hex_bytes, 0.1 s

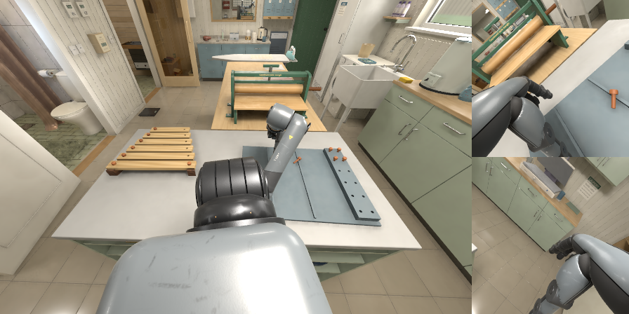R 540 248 -85, 0 100 0, 99 0 12, 96, tips 17 -13 122, 29 106 123, 6 107 125, -18 107 121. L 181 460 556, 2 100 0, -19 0 -98, 68, tips 17 13 122, 29 -101 125, 6 -43 76, -13 -40 67. Base. Head 83 45. Camera 588, 0 70 71, 100 0 0

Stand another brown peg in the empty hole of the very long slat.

80080080080080080000080080080080080080080080080080080080080B7FD8017FE7F27E35258007C380C7FC83280A800800800800800800800800800800800
